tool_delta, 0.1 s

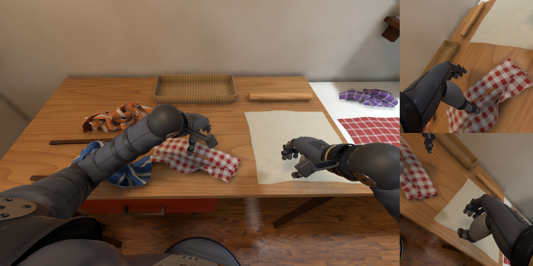R 261 446 232, 0 100 0, -11 0 99, 41, tips 15 19 124, 21 74 125, 4 75 125, -12 75 121, -28 77 109. L -3 469 335, 2 100 2, -51 3 -86, 92, tips 15 7 124, 21 -101 125, 4 -100 126, -13 -100 122, -28 -98 106. Base. Head 15 52. Camera 1409, 0 79 62, 100 0 0

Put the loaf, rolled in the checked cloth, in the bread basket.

R500500500t500499500i500501500m500500500r500500500l500500500 L497505517498500491504t500502500i500498500m500497500r500497500l499496498 B500500500
